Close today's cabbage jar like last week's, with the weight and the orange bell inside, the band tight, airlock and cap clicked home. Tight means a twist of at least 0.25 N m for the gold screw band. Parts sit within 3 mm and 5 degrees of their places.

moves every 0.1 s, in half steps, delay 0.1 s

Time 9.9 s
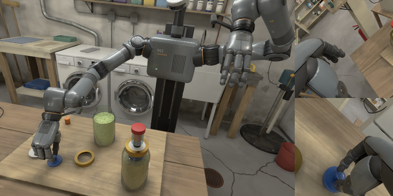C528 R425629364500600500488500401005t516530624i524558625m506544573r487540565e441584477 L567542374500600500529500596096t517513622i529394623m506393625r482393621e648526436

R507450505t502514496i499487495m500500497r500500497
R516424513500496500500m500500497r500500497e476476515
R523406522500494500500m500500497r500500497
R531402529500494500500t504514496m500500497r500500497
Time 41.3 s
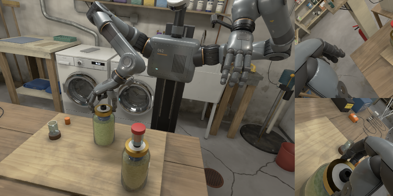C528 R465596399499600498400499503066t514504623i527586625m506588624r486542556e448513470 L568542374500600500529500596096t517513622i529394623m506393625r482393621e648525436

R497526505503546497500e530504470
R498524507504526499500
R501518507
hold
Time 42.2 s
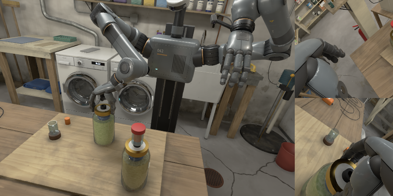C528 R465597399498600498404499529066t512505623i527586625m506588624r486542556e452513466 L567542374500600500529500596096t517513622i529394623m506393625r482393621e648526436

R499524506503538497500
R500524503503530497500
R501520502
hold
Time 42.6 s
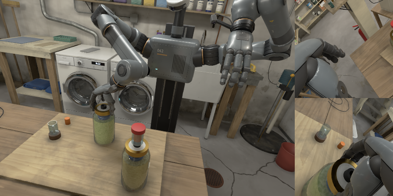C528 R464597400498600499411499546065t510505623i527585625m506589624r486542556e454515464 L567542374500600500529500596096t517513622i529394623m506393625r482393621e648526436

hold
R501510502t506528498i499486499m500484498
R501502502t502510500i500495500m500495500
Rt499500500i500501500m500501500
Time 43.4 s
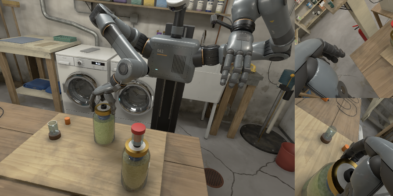C528 R465597400500600500402500519072t510502623i527588625m506591624r486542556e450513468 L567542373500600500529500596096t517513622i529394623m506393625r482393621e648525436

R501498504500480500500t504489500i501511500m500511500r500499505
Rt506492500m500508500r500499505
Rt505496500m500503500r500499506
Rr500499505
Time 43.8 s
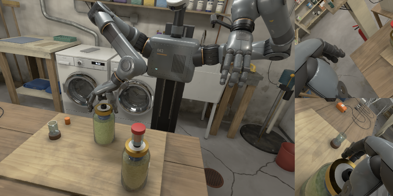C528 R465597400500600500401500510090t514493623i528598625m506600624r487541561e449512470 L567542374500600500529500596096t517513622i529394623m506393625r482393621e648525436

Rr500499504
Rt501501500r500500503
R498500501
Rr500500501
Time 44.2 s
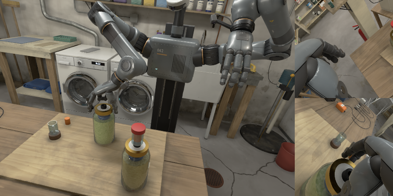C528 R465597400500600499401500510089t516494623i528599625m506600624r487540566e449512470 L567542374500600500529500596096t517513622i529394623m506393625r482393621e648525436

hold
hold
hold
R501492504t500507500i499494500m500494500
R501484507t500513500i499489500m500488500
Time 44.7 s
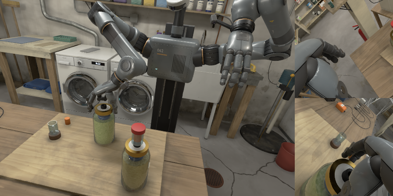C528 R465597400500600500401500510088t516494623i528599625m506599624r487540567e449511470 L567542374500600500529500596096t517513622i529394623m506393625r482393621e648525436

R502488506t500513500i499488500m500487500
Rt500502500i500501500m500499500
Rt500508501i500500501m500499500r500500499
Rt501523500i500492501m500492500r500500497
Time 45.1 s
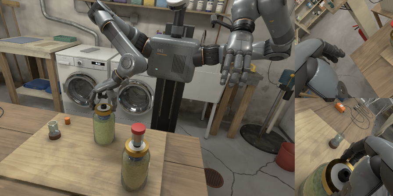C528 R465595401500600500401500510072t517503623i528591625m506590624r487540567e449511471 L567542374500600500529500596096t517513622i529394623m506393625r482393621e648525436

R498514501t502537496i499483500m500484498
R497526500500504500500t502536495i499484500m500484498r500500497
R496526501502522499500t503538493i499482498m500481497r500500497
R494526502503536497500i499482499m500482498r500500497
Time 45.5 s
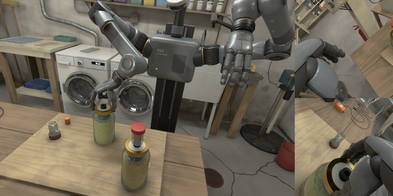C528 R465595401499600498401499514066t515507624i527588625m506590624r487540563e449512469 L568541374500600500529500596096t517513622i529394623m506393625r482393621e648525436

R494526502503528497500r500500497
Rr500500497
hold
Rt508537494r500501497
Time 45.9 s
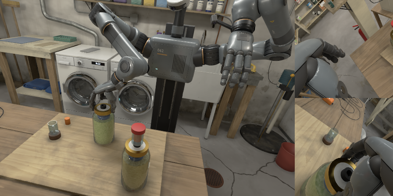C528 R465596401499600499404500528066t511507623i527588625m506590624r487540560e450513467 L568542374500600500529500596096t517513622i529394623m506393625r482393621e648525436

hold
R498518504t505528497i499487500m500486499
R498510504t502510500i500496500m500495500r500499501
R497502505t500499500i500501500m500501500
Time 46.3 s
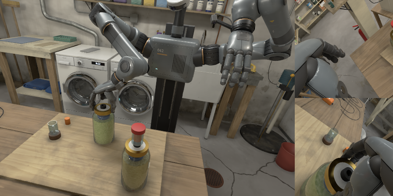C528 R465596401499600499404500528066t511507623i527588625m506590624r487541557e450513467 L568542374500600500529500596096t517513622i529394623m506393625r482393621e648525436

R498500504t500499500i500501500m500501500
Rt500499500i500502500m500502500r500500501
R500500503500502500500t500499500i500502500m500503500
R500496503t501495500i501506500m500505500r500500502
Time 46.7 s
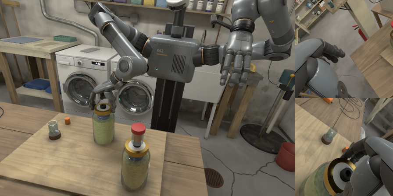C528 R465596401500600500404500529071t511503623i528590625m506591624r487540559e450513468 L567542374500600500529500596096t517513622i529394623m506393625r482393621e648525436

R500474500t503488500i501511500m500510500r500500504e505484506
R499452498t505489500i501508500m500507500r500500505
R493440501t504495500i500503500m500503500r500500505
R482442500r500500504
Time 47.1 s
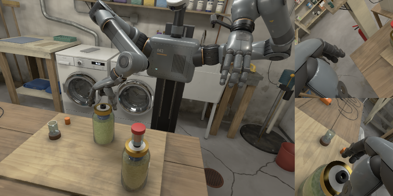C528 R464589401500600500404500529092t515492623i528600625m506600624r487540563e450509471 L567542374500600500529500596096t517513622i529394623m506393625r482393621e648525436

R448462499t501502500
R415484498
R399516497e471514524
R402540498e474520516
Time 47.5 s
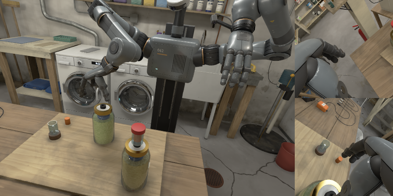C528 R451582401500600500404500529089t516494623i528600625m506600624r487540566e445510476 L567542374500600500529500596096t517513622i529394623m506393625r482393621e648525436

R408554498e475528510
R412562497e477532503
R415566498e479534499
R416568499e482534497
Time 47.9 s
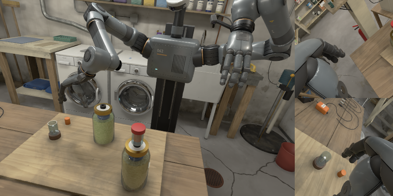C528 R431594400501600500404500529089t516494623i528600625m506600624r487540566e440516477 L567542374500600500529500596096t517513622i529394623m506393625r482393621e648525436

R416568499
R423562498
R439550498
R457534499
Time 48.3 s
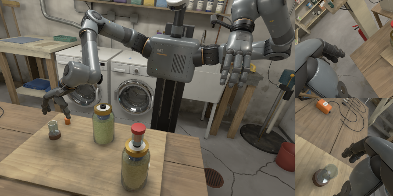C528 R415607400501600500404501529089t516494623i528600625m506600624r487540566e437522476 L567542374500600500529500596096t517513622i529394623m506393625r482393621e648525436

R480516501
R496504501
hold
hold
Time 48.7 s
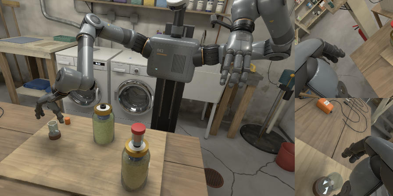C528 R409612400500600500404500529089t516494623i528600625m506600624r487540566e437525476 L567542374500600500529500596096t517513622i529394623m506393625r482393621e648525436

R500500500
hold
R500500500
R502500499
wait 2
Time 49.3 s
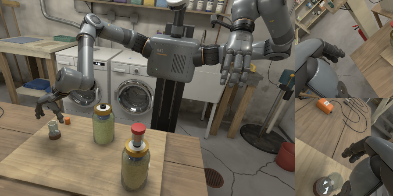C528 R409612400500600500404500529089t516494623i528600625m506600624r487540566e437526476 L567542374500600500529500596096t517513622i529394623m506393625r482393621e648525436

hold
R500508500t500507500i500496499m500494500
R500516500t500513500i499490499m500488500
R500520500t500513500i499489499m500487500
R501520502t500513500i499488500m500488500
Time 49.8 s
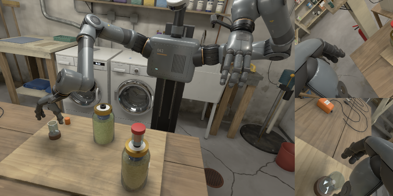C528 R409614400500600500404500530073t517503623i528592624m506592624r487540566e437527475 L567542374500600500529500596096t517513622i529394623m506393625r482393621e648525436

R501520502t500514500i499487500m500488500
R501518502t500514500i499487500m500488500
R500514500t500511500i499488500m500488500e506500492
R500510500t500509500i499488500m500488500e507500489
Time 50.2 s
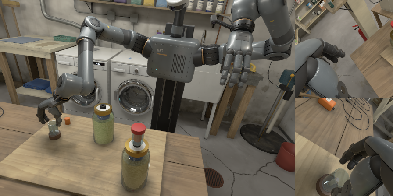C528 R409618400500600500404500529042t517519623i526577624m506577624r487540566e437528474 L567542374500600500529500596096t517513622i529394623m506393625r482393621e648525436

R500506500t500498500i500499500m500499500e502502496
R500504500t501507499i500497500m500497499r500500499e499504498
Rt502521494i499493498m500493497r500500497
Rt504534488i499483495m500483494
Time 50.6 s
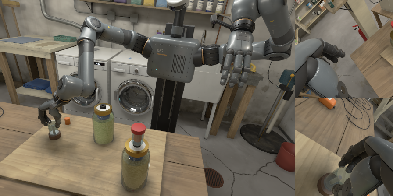C528 R409620400500600500404500529032t517523623i526571625m506571624r487540566e437529473 L567542374500600500529500596096t517513622i529394623m506393625r482393621e648525436

Rt503532488i499482495m500483494r500500497
Rt504532489i499481495m500482494r500500497
R500496500t504532488
R500476500r500500497
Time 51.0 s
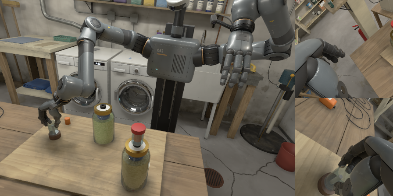C528 R409620400500600500404500529028t516525623i526569624m506569624r487540562e437529473 L567542374500600500529500596096t517513622i529394623m506393625r482393621e648525436

R503454500i499483495r500500497
R517438502
R537430504r500501498
R555424501e510458512
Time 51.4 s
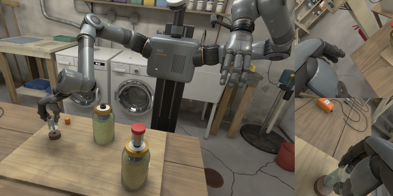C528 R412609400500600499404500529028t516525623i526569624m506569624r487540559e437523477 L567542374500600500529500596096t517513622i529394623m506393625r482393621e648525436

R568424501
R577424502r500501499
R579426502
R579426502
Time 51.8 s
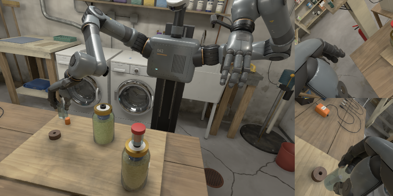C528 R427592400500600499404500529028t516525623i526569624m506569624r487542557e440514479 L567542374500600500529500596096t517513622i529394623m506393625r482393621e648525436

R579428502
R584434501e529464491
R589440501e534464488
R593454503e534472485
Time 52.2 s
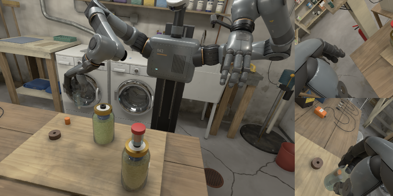C528 R445577401500600499404500529028t516525623i526569624m506569624r487542557e445507478 L567542374500600500529500596096t517513622i529394623m506393625r482393621e648525436

R593470503
R577488502
R551504502
R524506501
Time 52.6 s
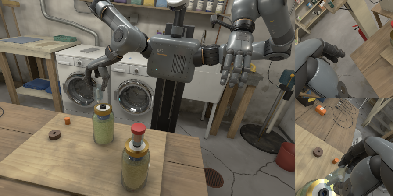C528 R463572401500600499404500529028t516525623i526569624m506569624r487542557e451504474 L568542374500600500529500596096t517513622i529394623m506393625r482393621e648525436

R506502501
R500500500
hold
hold
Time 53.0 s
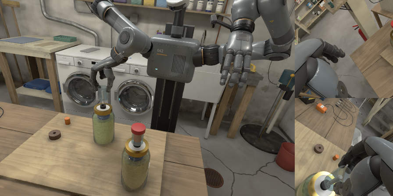C528 R465573402500600500404500529028t516525623i526569624m506569624r487542557e452504474 L567542374500600500529500596096t517513622i529394623m506393625r482393621e648525436

R500508500503500503500
R500516500504500507500
R500520500
R500522500
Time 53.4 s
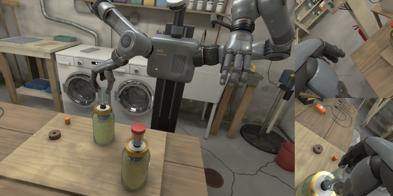C528 R465576401497600501404496529028t516525623i526569624m506569624r487542557e452505472 L567542374500600500529500596096t517513622i529394623m506393625r482393621e648525436

R500520500501500502500
R500518500
R500518500
R500518500
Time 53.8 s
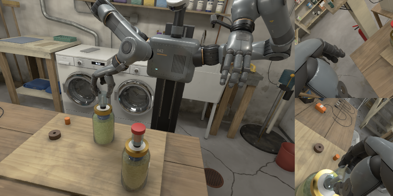C528 R465580401496600502405495529028t516525623i526569624m506569624r487542557e453507470 L567542374500600500529500596096t517513622i529394623m506393625r482393621e648525436

R500520500
R500526500
R498530501
R498534501
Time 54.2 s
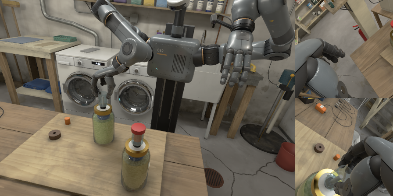C528 R465580402495600501405495529028t516525623i526569624m506569624r487542557e452507470 L568541374500600500529500596096t517513622i529394623m506393625r482393621e648525436

R497534500
R499528498
R499512498 L496500495
R497504500e503494503
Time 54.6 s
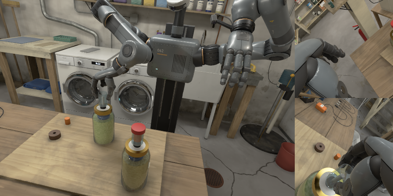C528 R465581402495600501405495529028t516525623i526569624m506569624r487542557e452507470 L568542374500600500529500596096t517513622i529394623m506393625r482393621e648525436

R499504498
R500504500
hold
hold
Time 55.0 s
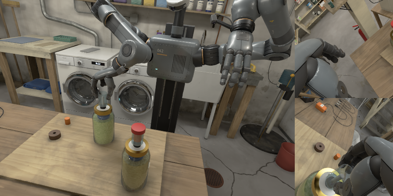C528 R465581401496600502404495529028t516525623i526570624m506569624r486543557e453507470 L567542374500600500529500596096t517513622i529394623m506393625r482393621e648525436

R500502500t503526492i499487497m500488496r500501499
R500500500t501509498i500496499m500496499r500501500
Rt500499500i500501500m500501500r500499500
Rt500499500i500501500m500501500r500499501
Rt500499500i500502500m500501500
R500498500499500498500t500498500i500502500m500502500
R498486501496500495500t500494500i501506500m500506500r500500501
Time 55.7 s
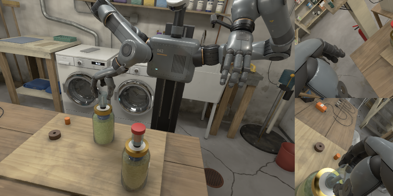C528 R465581401496600502404496529033t516522623i526572624m506571624r487542557e453506470 L567542374500600500529500596096t517513622i529394623m506393625r482393621e648525436

R498470501495500491500t501488500i501511500m500513500r500499505
R498464501t501488500i501511500r500499505
R498464501i501507500m500507500r500499506
R491474502t500497500r500499505
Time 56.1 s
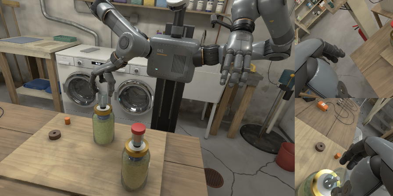C528 R465575402500600500404500529056t517511623i527583625m506583624r487541562e451505474 L567542374500600500529500596096t517513622i529394623m506393625r482393621e648525436

R481484505
R465494511r500500502
R455502514
R463508512
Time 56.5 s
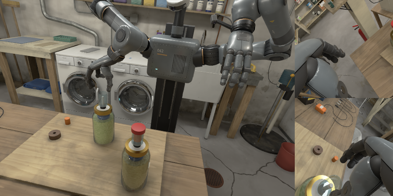C528 R459572403500600500404501529058t517509623i527584625m506584624r487540566e447505478 L567542374500600500529500596096t517513622i529394623m506393625r482393621e648525436

R479512507
R493520501
R500528500e501504494
R500526500e503502495
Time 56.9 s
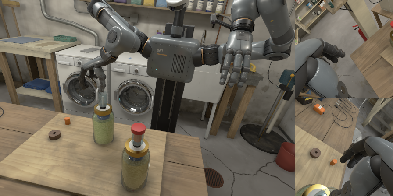C528 R455576404500600500404501529058t517509623i527584625m506584624r487540566e446506478 L567542374500600500529500596096t517513622i529394623m506393625r482393621e648525436

R500520500
R501518502
R501518502
R498524501
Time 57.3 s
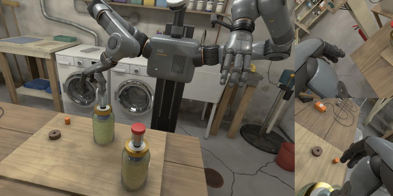C528 R455579404501600499404501529058t517510623i527584625m506584624r487540566e446507478 L567541374500600500529500596096t517513622i529394623m506393625r482393621e648525436

R498530501
R498532501
R497534500t500501501
hold
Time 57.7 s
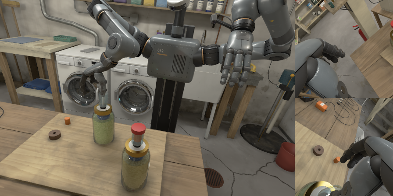C528 R456579404502600497404503529059t517509623i527584625m506584624r487540566e445507478 L568541374500600500529500596096t517513622i529394623m506393625r482393621e648525436

R498532501
R498522501
R498512501
R500504500
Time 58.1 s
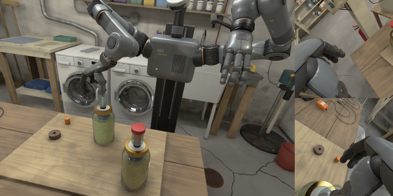C528 R455579404503600497405504529058t517510624i527584625m506584624r487540566e445507479 L568542374500600500529500596096t517513622i529394623m506393625r482393621e648526436

R500492500
R500472500
R500454500
R501466502
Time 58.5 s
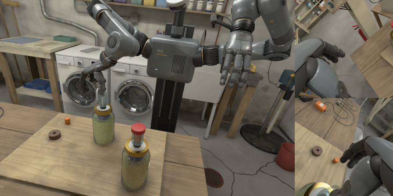C528 R455575404501600499404501529058t517510624i527584625m506584624r487540566e446506479 L567542373500600500529500596096t517513622i529394623m506393625r482393621e648526436

hold
hold
hold
hold
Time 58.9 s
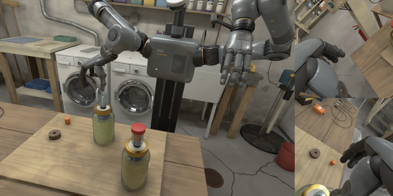C528 R455572404500600500404501529058t517510624i527584625m506584624r487540566e446505479 L567542374500600500529500596096t517513622i529394623m506393625r482393621e648525436

R489484506t500498500i500501500m500502500
R475472513
R452490524e480496535
R434522533i500501500
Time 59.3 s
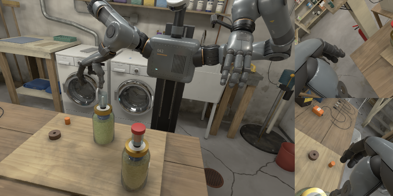C528 R451569406500600499404500529060t517508624i527585625m506585624r487540566e444504484 L567542374500600500529500596096t517513622i529394623m506393625r482393621e648525436

R433552535
R437574531
R445582527
R451584525
